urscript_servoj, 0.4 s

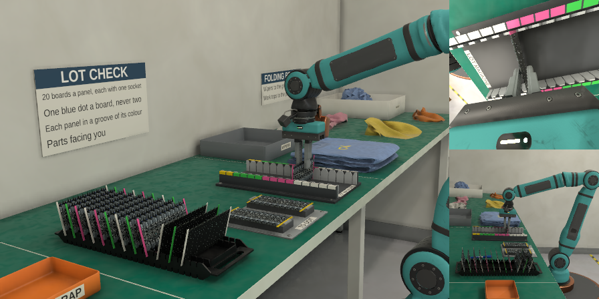R joints -11 -19 129 0 70 82, 435 69 71, 0 0 -100, 95 31 0, 14. Camera -524 1111 407, 77 -61 -20, -63 -78 -3
servoj([-0.1837, -0.3358, 2.2490, -0.0005, 1.2229, 1.4371])
rq_move(224)

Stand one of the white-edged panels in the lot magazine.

servoj([-0.2201, -0.3624, 2.1842, 0.0018, 1.3092, 1.4730])
